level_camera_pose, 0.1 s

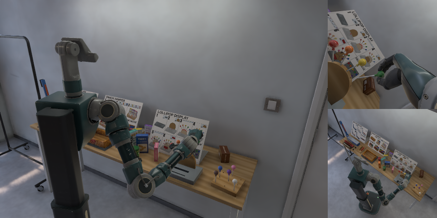R 201 654 1156, 44 73 53, 3 -60 80, 17, tips 15 30 124, 24 60 125, 6 63 125, -10 43 56, -22 42 51. Base. Camera 884, 0 36 93, 100 -1 0
R550664539544573553503440580017t500500500i500500500m500500500r500500500l500500500 B500500500

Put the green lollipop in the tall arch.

R549666540543573553503440580002t501516495i499493498m500491497r500500501
